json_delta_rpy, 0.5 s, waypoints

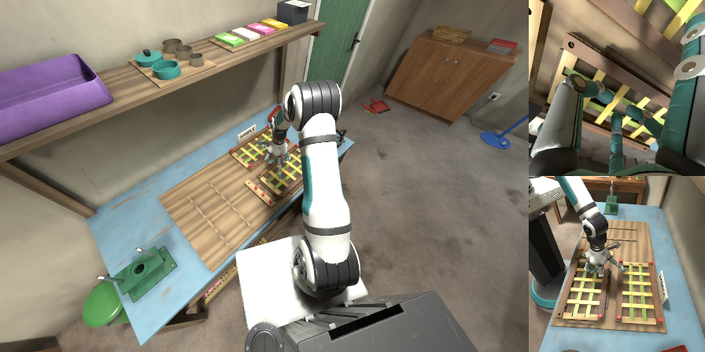R 627 -76 101, 0 0 -100, 13 -99 0, 27, tips 0 -21 132, 113 -36 129, 13 18 133, -12 17 132, -113 -37 129. Base. Camera 13 167 881, 56 -16 -82, -27 -96 0

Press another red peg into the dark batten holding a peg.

{"arm": {"position": {"x": -103.2, "y": 142.1, "z": -23.6}, "rotation": {"roll": 0.0, "pitch": 0.0, "yaw": 20.4}, "thumb": {"thumb_x": 0.0, "thumb_y": -0.2, "thumb_z": -0.4}, "index": {"index_x": 0.1, "index_y": 0.1, "index_z": -0.1}, "middle": {"middle_x": 0.0, "middle_y": 0.0, "middle_z": 0.1}, "ring": {"ring_x": -0.2, "ring_y": 0.2, "ring_z": 0.2}, "little": {"little_x": -0.2, "little_y": -0.1, "little_z": -0.2}}}
